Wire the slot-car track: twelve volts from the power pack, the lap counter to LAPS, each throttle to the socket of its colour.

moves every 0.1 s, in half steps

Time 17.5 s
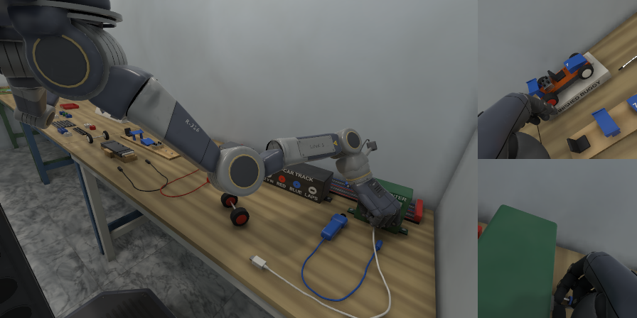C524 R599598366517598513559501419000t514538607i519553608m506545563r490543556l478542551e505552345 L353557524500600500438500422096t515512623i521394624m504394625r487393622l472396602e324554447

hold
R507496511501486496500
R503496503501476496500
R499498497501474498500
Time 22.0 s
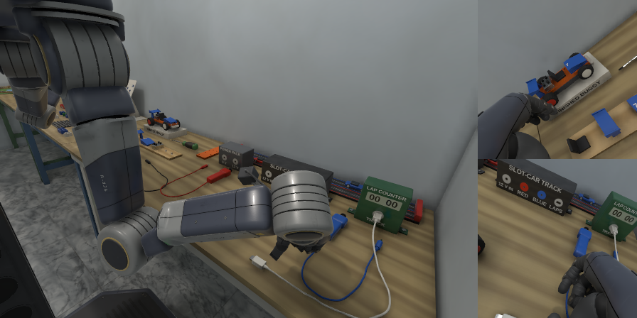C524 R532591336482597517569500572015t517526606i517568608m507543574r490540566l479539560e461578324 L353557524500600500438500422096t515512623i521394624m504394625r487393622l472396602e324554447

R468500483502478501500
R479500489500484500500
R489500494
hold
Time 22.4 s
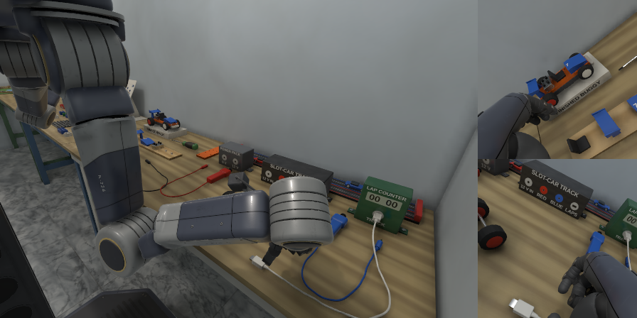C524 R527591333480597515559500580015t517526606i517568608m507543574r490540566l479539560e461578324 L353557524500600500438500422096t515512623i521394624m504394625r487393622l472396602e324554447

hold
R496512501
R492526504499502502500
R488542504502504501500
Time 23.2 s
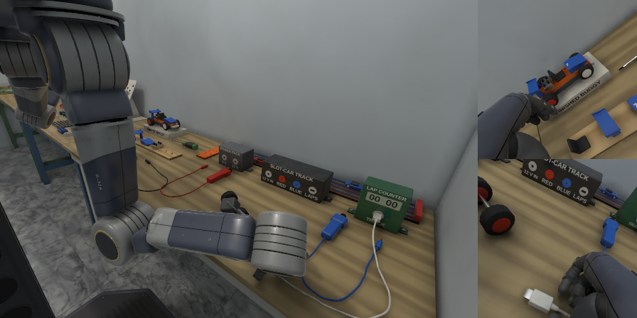C524 R524605335479596516562500579015t517526606i517568608m507543574r490540566l479539560e454580331 L353557524500600500438500422096t515512623i521394624m504394625r487393622l472396602e324554447

R499526497
R499514497
hold
hold
Rt500504501i500496501
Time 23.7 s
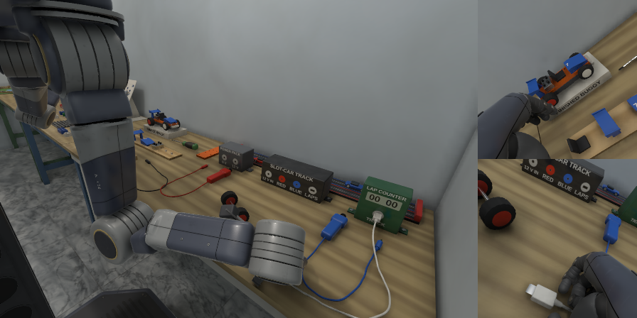C524 R524608335479597516562500578014t517526606i517568607m507543574r490540566l479539560e454580332 L353557524500600500438500422096t515512623i521394624m504394625r487393622l472396602e324554447

hold
Ri500495500
Rt500503500i501495500
Ri501495500
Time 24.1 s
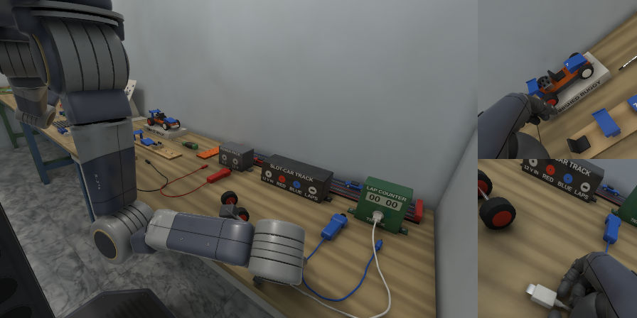C524 R523608335479597516562500578008t517530606i518563608m507543574r490540566l479539560e454580332 L353558524500600500438500422096t515512623i521394624m504394625r487393622l472396602e324554447

Rt500502500i501495500
Rt500503500i500495500 L501498498
Rt500503500i500495500
Rt500501499i500498499
Rt501505498i501495497m500500498r500500498l500500498
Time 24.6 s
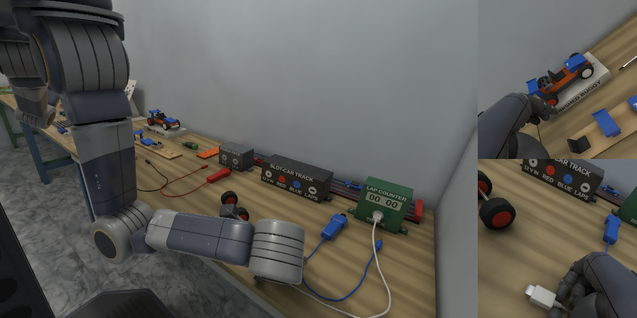C524 R524607335480597516562500578005t517531607i518558608m507543574r490540566l479539560e454580332 L353558524500600500438500422096t515512623i521394624m504394625r487393622l472396602e324554447

Rt501509495i502491494m500500497r500500497
Rt501510495i502490494m500500497l501500497
Rt501511495i503488494m500500497r500500497
Ri502488494m500500497r500500497l501501498
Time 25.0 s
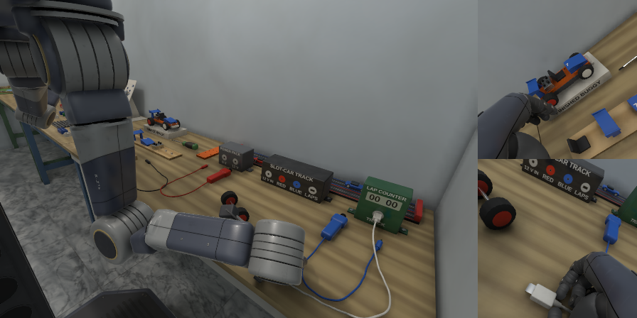C524 R524608335480597516562500578004t518532606i518559608m507543571r490540563l479539557e453580332 L353558524500600500438500422096t515512623i521394624m504394625r487393622l472396602e324554447

Rm500500497l500500498
Rm500500497r500500497l500500498
hold
Rt500508496i502491495m500500498l500500499
R501502498t500503499i501497499m500500501r500500501
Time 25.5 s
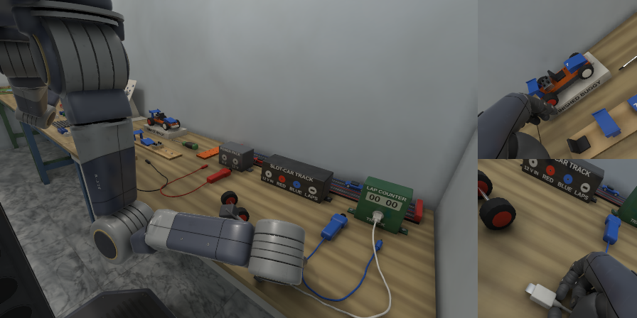C524 R524607335480597516562500578004t518532607i518559608m507543566r490540559l479540554e453580332 L353558524500600500438500422096t515512623i521394624m504394625r487393622l472396602e324554447

Rt500499500i500501500l500500501
R501504498t500497500i500502500
R503506499i499503500
Rt500497500
R501506496
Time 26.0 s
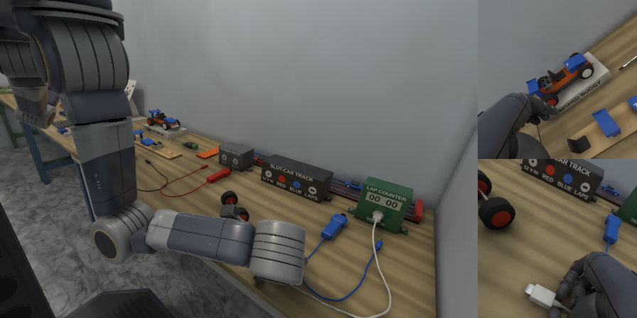C524 R524608335480597516562500578006t519530606i518560607m507543568r490540561l479540555e454580332 L353558524500600500438500422096t515512623i521394624m504394625r487393622l472396602e324554447

Rt499503501i500497501m500500507r500500505l500500505
Ri500496501
Rt499504501
R501506498t499504500i501495500
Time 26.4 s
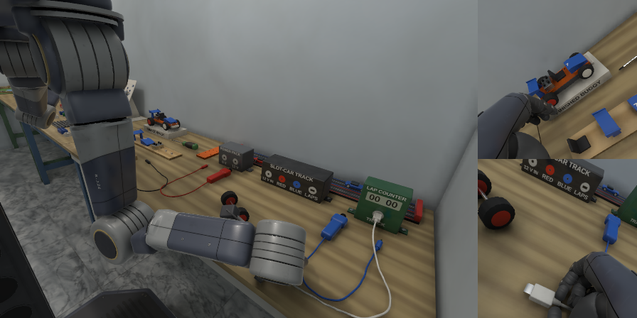C524 R524608335480597516562500578002t519533606i519556608m507543574r490540565l478539560e454580331 L353558524500600500438500422096t515512623i521394624m504394625r487393622l472396602e324554447

Rt499504500i501495500
Rt499501499i500498499
Rt500506497i501494497m500500497r500501498l501500498
Rt500509496i501492495r500500497
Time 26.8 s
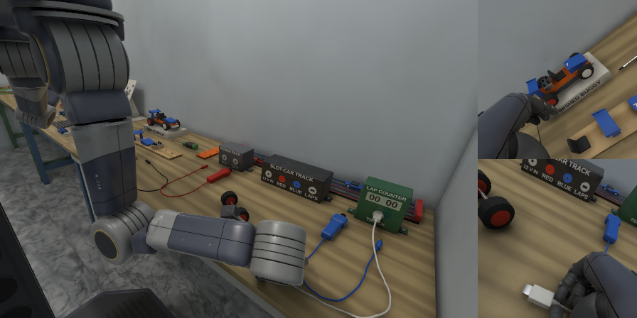C524 R524608335480597516562500578000t518536605i519553606m507543573r490540565l479540559e454580331 L353558524500600500438500422096t515512623i521394624m504394625r487393622l472396602e324554447

Rt501510495i502491495m500500497l501500497
Rm500500497r500500497
Rt501509496m500500497r500500497l500500498
Rm500500497l500500498
Rm500500497r500500497l500500498
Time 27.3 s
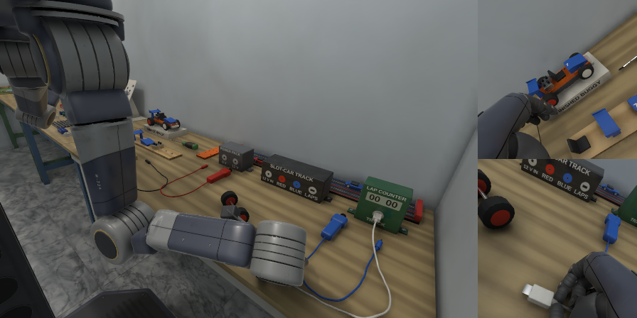C524 R524608335480597516562500578000t518537605i519552606m507544569r491540560l479540555e454580331 L353557524500600500438500422096t515512623i521394624m504394625r487393622l472396602e324554447

R499502497
R499492497m500500497r499501497l500501498
R499480497
R501468498500506500500t500508497i501492497m500500497l500501498
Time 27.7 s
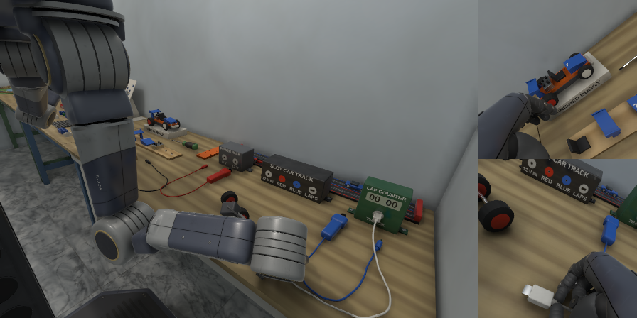C524 R524605335479596516563500578000t518537605i519552607m507544565r490540558l478541553e454580331 L353557524500600500438500422096t515512623i521394624m504394625r487393622l472396602e324554447

R498464499500512500500t500505498i501495498r500501499l500501498
R498458499500520500500t500504499i501496499m500501498
R500456500500528500500t500505498i501495498r500501499
R506456508499534502500r500501499
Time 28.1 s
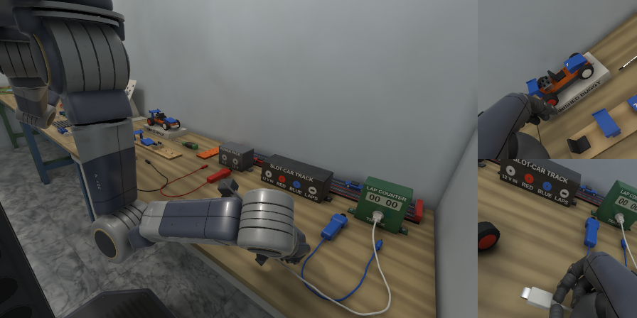C524 R524597335482597519573500568000t518536606i519553608m507544563r490541557l478541551e453580332 L353557524500600500438500422096t515512623i521394624m504394625r487393622l472396602e324554447

R511460516499536502500
R516472527500536500500
R520486534497536501500
R523496539497536501500
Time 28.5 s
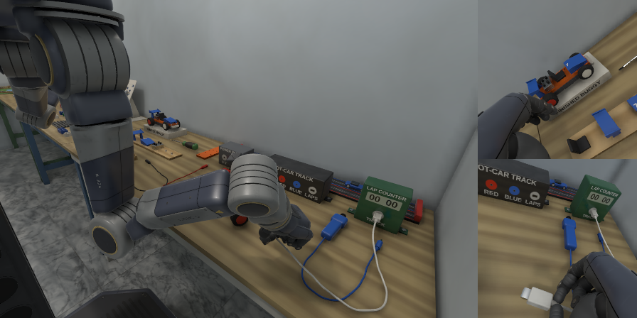C524 R528591341486597522589502546000t517536606i519552608m507545563r490542556l478541551e450581335 L353557524500600500438500422096t515512623i521394624m504394625r487393622l472396602e324554447

R524500542500536500500
R524502542500536500500
R522502541499536502500
R522502541500536500500
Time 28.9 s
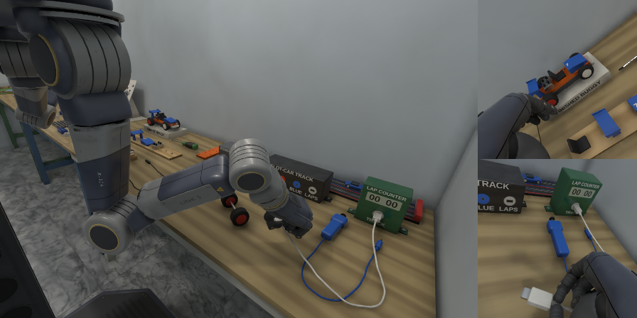C524 R534591352492597524598504517000t517536606i519552608m507545563r490542556l478541551e447581338 L353557524500600500438500422096t515512623i521394624m504394625r487393622l472396602e324554447

R524504542500536500500
R525504540500536500500
R525502540500536500500
R524502542499536502500
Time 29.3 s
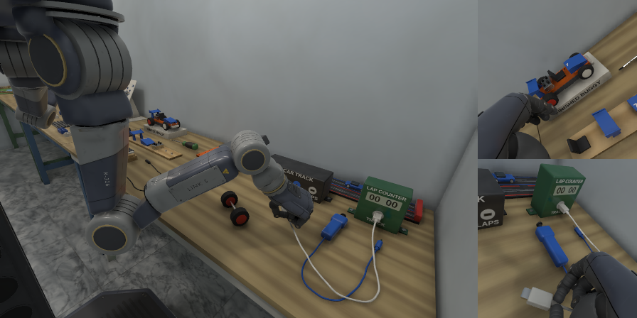C524 R539592360498597525600504493000t517536606i519552608m507545563r490542556l478541551e447581337 L353557524500600500438500422096t515512623i521394624m504394625r487393622l472396602e324554447

R524502542499536502500
R523504539500536500500
R523506539500536500500t501507497i501494496r499501500
R524508542502536501500t501506498i501495497
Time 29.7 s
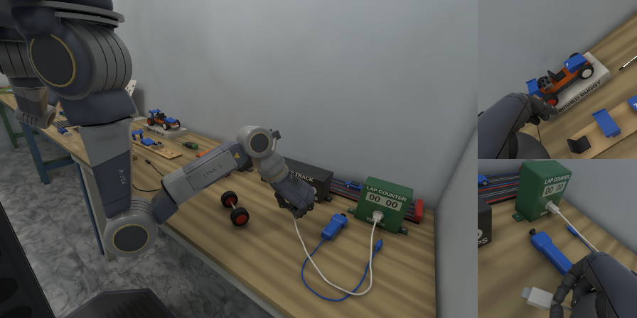C524 R545593371505597524593504464000t517537606i519552608m507545563r490542556l478541551e454580336 L353557524500600500438500422096t515512623i521394624m504394625r487393622l472396602e324554447

R522512541502536501500i501494497
R523516539500536500500t501507497i502493496
R521518537500536500500t501506497i501494497
R519518532502532501500
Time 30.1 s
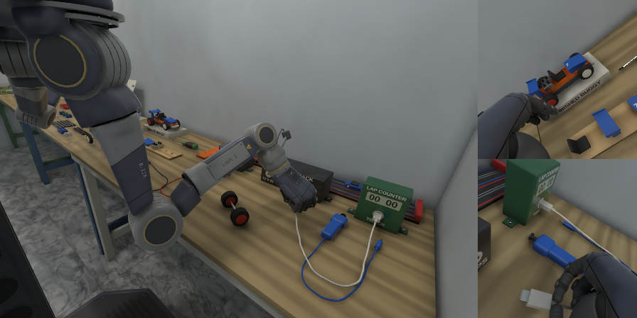C524 R550597380511597522580505441000t518537607i520552608m507545563r489543556l478541551e465578338 L353557524500600500438500422096t515512623i521394624m504394625r487393622l472396602e324554447

R516516527502528501500t501507496i500494496
R512514521500520500500t501506497i501495497r500501499
R508512515500510500500e526490504
R504506506502504501500e517494499
